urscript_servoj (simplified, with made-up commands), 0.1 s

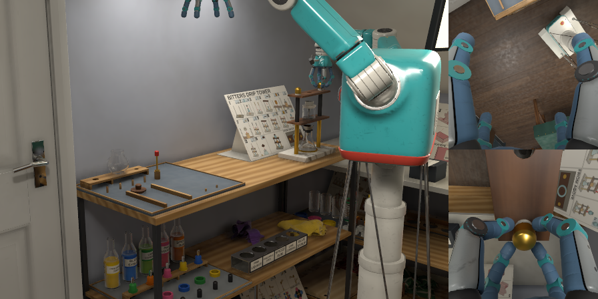R joints 57 99 -58 66 -77 92 -133, 374 -689 1158, 1 0 -100, 44 -90 0, 33, tips 0 -23 123, 23 0 123, 0 23 123, -22 0 123. L joints 138 32 -145 26 -18 115 -80, 504 240 1467, 0 0 -100, 1 -100 0, 126, tips 0 73 123, 73 0 123, 0 -73 123, -73 0 123. Torso joints 560. Base. Camera -186 1833 1493, 36 -90 -24, -93 -37 0
right: servoj([0.9939, 1.7261, -1.0075, 1.1472, -1.3442, 1.6095, -2.3284])
right: rq_move(189)
right: set_thumb([0.000, -0.023, 0.123])
right: set_index([0.023, 0.000, 0.123])
right: set_middle([0.000, 0.023, 0.123])
right: set_ring([-0.022, 0.000, 0.123])
left: servoj([2.4151, 0.5618, -2.5340, 0.4583, -0.3155, 2.0132, -1.4024])
left: rq_move(0)
left: set_thumb([0.000, 0.073, 0.123])
left: set_index([0.073, 0.000, 0.123])
left: set_middle([0.000, -0.073, 0.123])
left: set_ring([-0.073, 0.000, 0.123])
set_torso([0.560])
set_base([0.000, 0.000, 0.0000])

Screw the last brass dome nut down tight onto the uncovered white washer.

right: servoj([0.9802, 1.7168, -0.9820, 1.1386, -1.3540, 1.6222, -2.8170])
right: rq_move(205)
right: set_thumb([0.000, -0.019, 0.123])
right: set_index([0.018, 0.000, 0.123])
right: set_middle([0.000, 0.019, 0.123])
right: set_ring([-0.018, 0.000, 0.123])
left: servoj([2.4153, 0.5625, -2.5341, 0.4592, -0.3156, 2.0126, -1.4027])
set_base([0.000, 0.000, -0.0002])
